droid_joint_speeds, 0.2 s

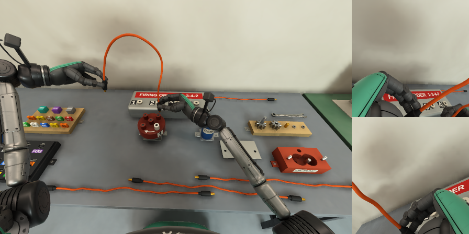R joints 16 13 -28 97 69 -30 35, 511 73 159, 1 99 -14, 100 -1 0, 8, tips 15 32 124, 25 54 125, 5 56 126, -10 42 56, -22 42 51. L joints 26 24 20 96 78 -90 21, 508 265 256, -7 -88 -47, -100 8 0, 8, tips 15 -33 125, 25 -54 125, 7 -58 126, -10 -43 56, -22 -42 51. Torso joints 336. Base. Camera 100 3 532, 68 2 -74, 3 -100 0

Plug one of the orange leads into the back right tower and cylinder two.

[0.00, -0.01, 0.00, -0.01, -0.01, 0.00, 0.00, 1.00, 0.000, 0.000, 0.000, 0.000, 0.000, 0.000, 0.000, 0.000, 0.000, 0.000, 0.000, 0.000, 0.000, 0.000, 0.000, 0.01, 0.01, 0.00, -0.02, 0.01, 0.00, -0.01, 1.00, 0.000, 0.000, 0.000, 0.000, 0.000, 0.000, 0.000, 0.000, 0.000, 0.000, 0.000, 0.000, 0.000, 0.000, 0.000, 0.000, 0.000, 0.000, 0.00]
